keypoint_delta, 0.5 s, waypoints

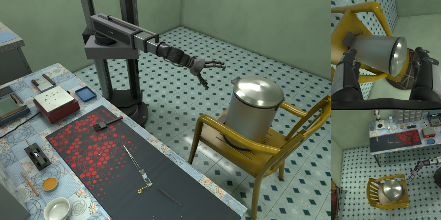R 264 696 1034, 87 49 -1, 49 -87 1, 126, tips 18 -74 147, 18 74 146, -18 74 147, -18 -74 147. Camera 1457, 0 68 74, 100 0 0

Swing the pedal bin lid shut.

done
